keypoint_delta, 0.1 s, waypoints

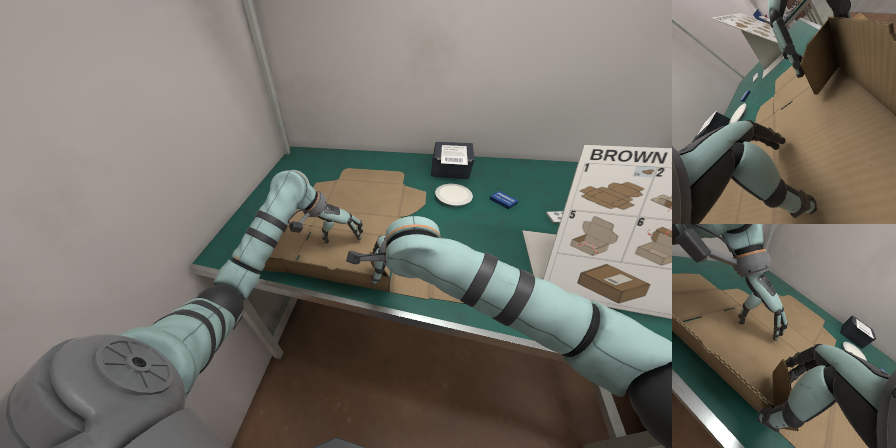R 37 462 333, -27 96 -2, 18 7 98, 53, tips 13 9 105, 18 87 105, 4 62 106. L -39 507 472, 1 100 0, -99 1 -11, 76, tips 13 2 104, 18 -86 105, 3 -88 106. Base. Head 34 35. Camera 1310, -7 69 72, 99 11 0

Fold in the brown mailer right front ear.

R492510503501501508499500493t500506499i500496501m500498499 L497451499495499496504499500t499503501i500499500m500501500 B500500500 E495500
